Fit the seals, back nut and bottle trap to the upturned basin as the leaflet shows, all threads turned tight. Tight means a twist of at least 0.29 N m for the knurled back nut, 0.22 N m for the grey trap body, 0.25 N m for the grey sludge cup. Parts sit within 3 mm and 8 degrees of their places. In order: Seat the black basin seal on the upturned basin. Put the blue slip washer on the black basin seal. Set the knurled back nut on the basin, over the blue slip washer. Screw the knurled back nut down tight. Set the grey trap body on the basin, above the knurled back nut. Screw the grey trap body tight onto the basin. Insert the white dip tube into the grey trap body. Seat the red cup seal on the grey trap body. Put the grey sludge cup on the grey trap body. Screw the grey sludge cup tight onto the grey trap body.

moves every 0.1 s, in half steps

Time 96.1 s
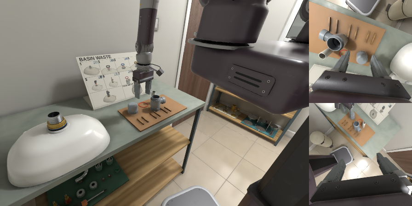C529 R582509424458590511493484598094e617401378 L491581413499600499437499423062e502457393

L573512558502452498500
L569512554502456498500
L557510543502464498500
L540506534502472500500
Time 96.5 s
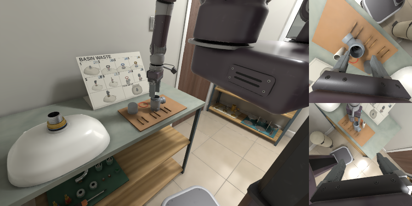C529 R582509424458590511493484598094e617401378 L506584424500600499465499406062e513461399

L521502519
L506500504502496498500
L500498500
hold
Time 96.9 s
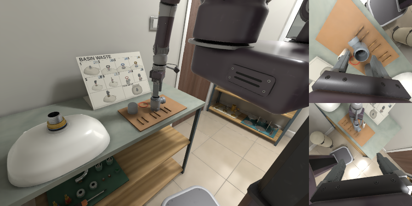C529 R582509424458590511493484598094e617401378 L508584426500600500471500404062e515462400

L500500498
L494514496
L488528497
L490532497
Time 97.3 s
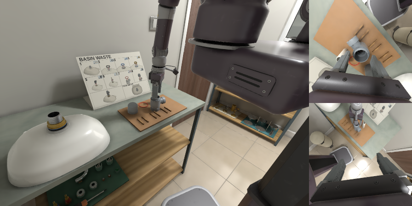C529 R582509424458590511493484598094e617401378 L507587426500600500471500404062e514465401

L496528496
L500516498
hold
hold
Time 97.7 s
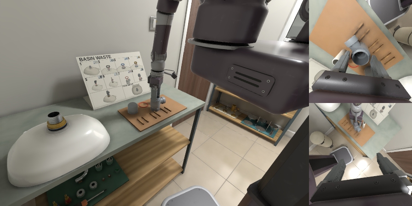C529 R582509424458590511493484598094e617401378 L507591426500600500471500404062e513469401

L502498498500500500478
L500498498
hold
hold
hold
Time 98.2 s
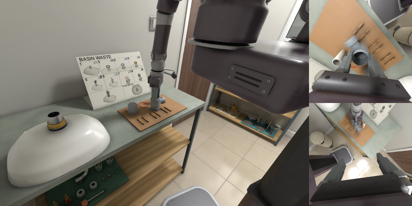C529 R582509424458590511493484599094e617401378 L507591426501600500471500404048e513469401

L502498498500500502490
hold
L500498498500500500500
hold
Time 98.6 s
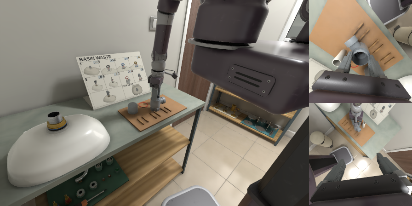C529 R582509424458590511493484598094e617401378 L507591426500600500471500404048e513469401

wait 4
L500498498
hold
hold
L500484498
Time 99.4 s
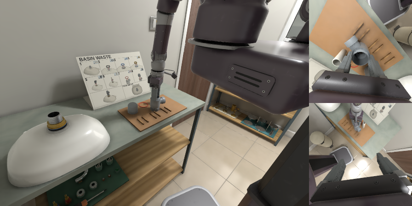C529 R582509424458590511493484599094e617401378 L506591426500600500471500404048e513469401

L496470496500498500500
L483460483500488500500
L468454468500478500500
L449448455500468500500
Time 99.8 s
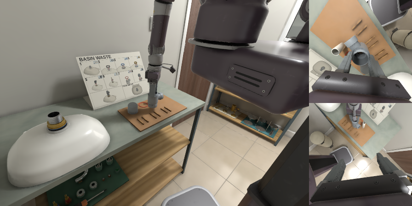C529 R582509424457590511493484599094e617401378 L501582422500600501482501402048e510461398

L435446446500460500500
L428446440498458500500
L428448436498458500500
L426450436498458500500
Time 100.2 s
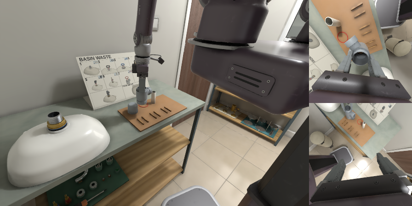C529 R582509424458590511493484599094e617401379 L486571409500600501514501401048e500449389

L426452438498460500500
L426454436498460500500
L426456434498458500500
L424456434500456502500
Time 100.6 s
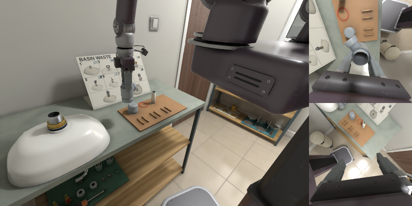C529 R582509424458590511493484599094e617401379 L470561396501600501543500410048e490441377

L424458434498458502500
L422460432498458500500
L424462434498458500500
L422464432498458502500
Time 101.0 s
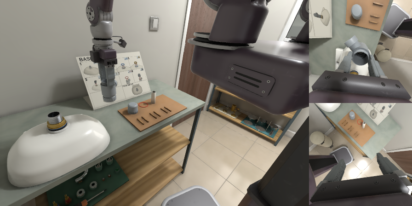C529 R582509424458590511493484599094e617401379 L454553382501600500569500427048e483436364

L422468432500458502500
L422472430500458500500
L420474431498458500500
L420480433498458502500
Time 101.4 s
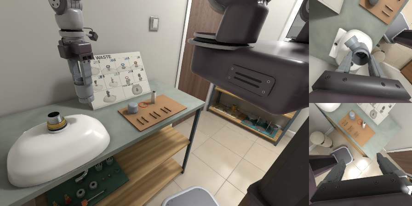C529 R582509423458590511493484598094e617401379 L436548368501600501588499452048e477435354

L422488432498460502500
L422496432498460502500
L428506438500462502500
L445514451500470502500
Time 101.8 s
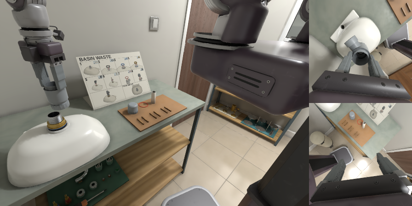C529 R582509423458590511493484598094e617401379 L420548355501600501598500479048e469440345

L460516464500478502500
L479510481498488502500
hold
hold
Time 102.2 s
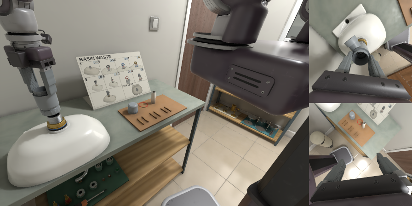C529 R582509423458590511493484598094e617401379 L416550351500600500599500487048e466445343

L504498500500500500500
L502500498
L500508498500498500500
L502516500500496500500
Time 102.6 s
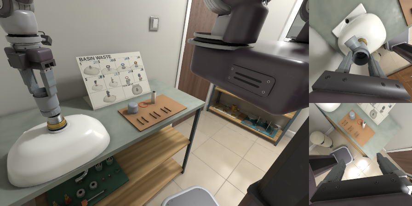C529 R582509423458590511493484598094e617401379 L416552351500600500599500488048e465446343

L502512502
hold
hold
hold
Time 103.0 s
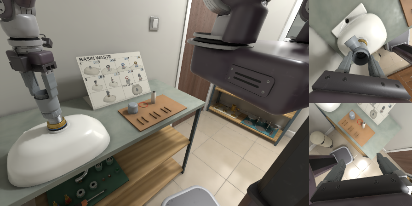C529 R582509423458590511493484598094e617401379 L416553351500600500599500488048e465447343

L504496498
hold
hold
L504498500
hold
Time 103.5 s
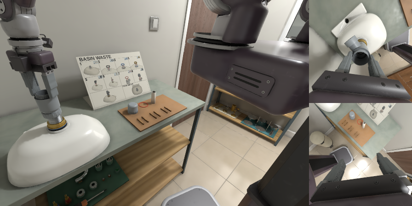C529 R582509423458590511493484598094e617401379 L416553351500600500599500488048e465447343

L504498500
L504500500
L504502500
L504504500
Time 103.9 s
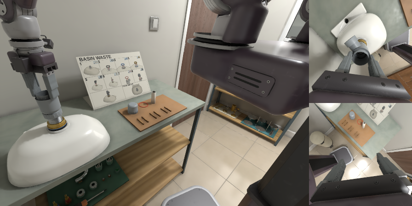C529 R582509423458590511493484598094e617401379 L416554351500600500599500488048e465447343

L504504500
L502504500
L502504500
L502502500
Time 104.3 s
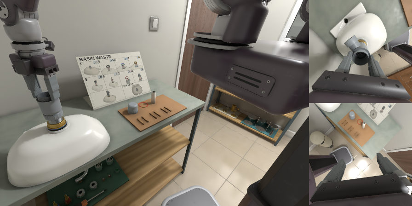C529 R582509423458590511493484598094e617401379 L417556352500600500599500488048e464448343

L500502498
L500504498
L500506498
L500508498
L500498500500500500500
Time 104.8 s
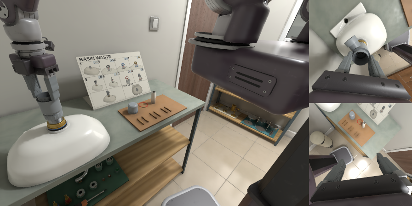C529 R583509423458590511493484598094e617401379 L417556352500600500599500488048e464449343

L500498498
hold
hold
hold
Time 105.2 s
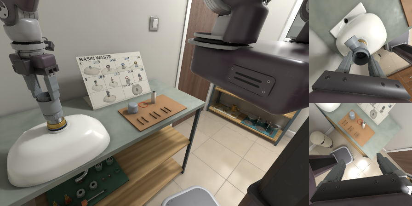C529 R582509423458590511493484598094e617401379 L417556352500600500599500488048e464448343

hold
L500498498500508500500
L500500498500546502500
L500500498500586500500
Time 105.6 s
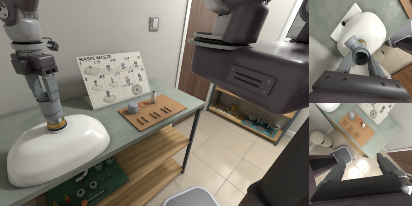C529 R582509423458590511493484598094e617401379 L417556352500600500594500466048e464448343

L500500498500604500500
L500500498500610500500
L500500500500610500500
L500500500500610500500
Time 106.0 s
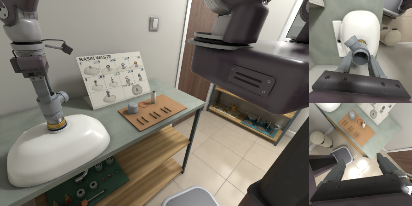C529 R582509423458590511493484598094e617401379 L417556352500600500539500408048e464448343

L500500500500610500500
L500500500500610502500
L502500500498612502500
L502500500498610502500
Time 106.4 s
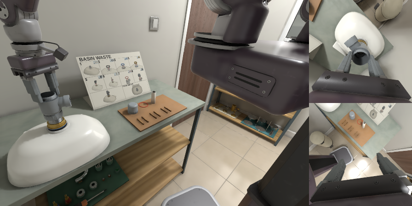C529 R582509423458590511493484598094e617401379 L417556352500600501459500409048e464448343

L502500500498610500500
L502500500498610500500
L502500500498610502500
L502500500498610502500
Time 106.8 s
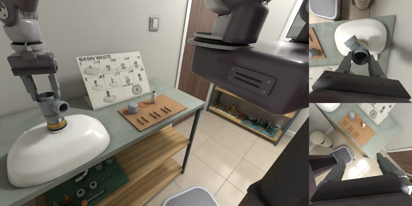C529 R582509423458590511493484598094e617401379 L417556352501600501405501468048e464448343

L502500498498610502500
L502500498498610502500
L502500498498610502500
L502500498498610502500
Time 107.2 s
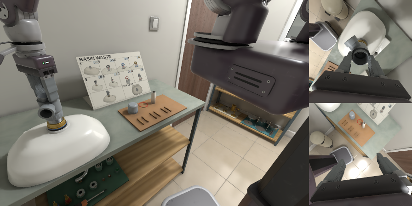C529 R582509423458590511493484598094e617401379 L417556352501600500413501549048e464449343

L502500498500610502500
L502500498500610502500
L502500498500610502500
L502500498500600502500
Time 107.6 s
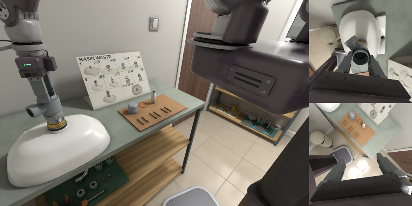C529 R582509423458590511493484598094e617401379 L417556352501600500476500597048e464448343

L502500498500562502500
L502500498500524502500
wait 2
L502498500500500500500
hold
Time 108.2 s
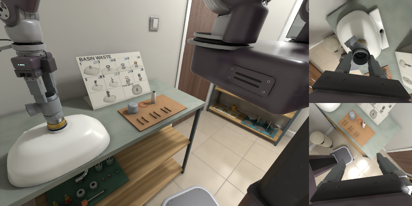C529 R582509423458590511493484598094e617401379 L417556352500600500495500600048e464448343

hold
hold
L502498498500500500514
hold
hold
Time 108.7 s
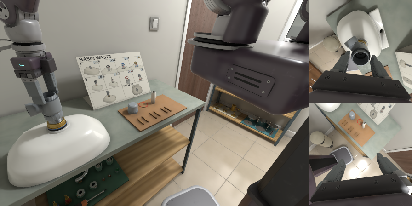C529 R582509423458590511493484598094e617401379 L417556352500600500495500600062e464448343

hold
L504496500500496500500
L504496500500462500500
L502498500502418500500
L502498500502394500500
